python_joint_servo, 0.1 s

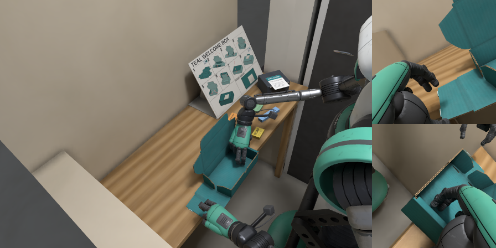R joints 28 29 -44 95 68 -77 -60, 383 -57 20, -2 -6 -100, -15 99 -6, 71, tips 15 4 124, 24 89 125, 6 91 125, -10 40 66, -22 39 60. L joints -44 34 6 127 16 -13 24, 352 250 58, 45 -23 -86, -88 4 -47, 55, tips 16 -12 124, 24 -82 125, 6 -81 125, -10 -41 66, -22 -39 60. Torso joints 331. Base. Camera 108 590 910, 47 -54 -70, -82 -55 -13
right.servo_j([0.487, 0.508, -0.770, 1.652, 1.180, -1.350, -1.048])
right.gripper.move(0.071)
right.move_thumb(0.015, 0.004, 0.124)
right.move_index(0.024, 0.089, 0.125)
right.move_middle(0.006, 0.091, 0.125)
right.move_ring(-0.010, 0.040, 0.066)
right.move_little(-0.022, 0.039, 0.060)
left.servo_j([-0.769, 0.589, 0.103, 2.218, 0.277, -0.220, 0.420])
left.gripper.move(0.055)
left.move_thumb(0.016, -0.012, 0.124)
left.move_index(0.024, -0.082, 0.125)
left.move_middle(0.006, -0.081, 0.125)
left.move_ring(-0.010, -0.041, 0.066)
left.move_little(-0.022, -0.039, 0.060)
torso.move(0.331)
base.move(0.000, 0.000, 0.000)

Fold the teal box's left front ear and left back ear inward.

right.servo_j([0.493, 0.500, -0.785, 1.633, 1.159, -1.355, -1.039])
right.gripper.move(0.073)
right.move_index(0.023, 0.089, 0.126)
right.move_middle(0.006, 0.095, 0.127)
right.move_little(-0.021, 0.039, 0.060)
left.servo_j([-0.758, 0.588, 0.091, 2.197, 0.275, -0.210, 0.417])
left.gripper.move(0.053)
left.move_thumb(0.015, -0.014, 0.124)
left.move_index(0.024, -0.079, 0.125)
left.move_middle(0.006, -0.079, 0.125)
left.move_little(-0.021, -0.039, 0.060)
